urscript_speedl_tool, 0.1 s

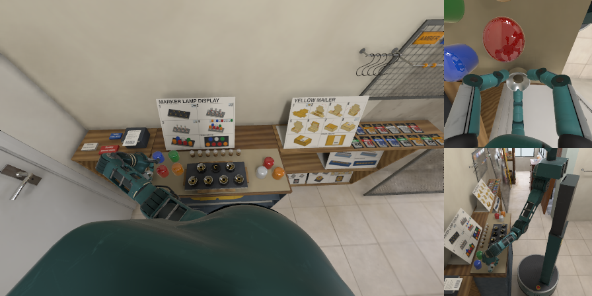R -383 707 325, 0 100 0, -40 0 -92, 37, tips 0 -27 152, 23 13 152, -23 13 152. Base. Head 25 55. Camera 759, 0 82 57, 100 0 0

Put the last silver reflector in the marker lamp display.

speedl(in_tool([0.033, -0.016, -0.181, 0.00, 0.00, 0.00]), a=5)
rq_move(217)
set_thumb([0.000, 0.000, 0.000])
set_index([0.000, 0.000, 0.000])
set_middle([0.000, 0.000, 0.000])
set_base([0.000, 0.000, 0.00])
set_head([0.00, 0.00])
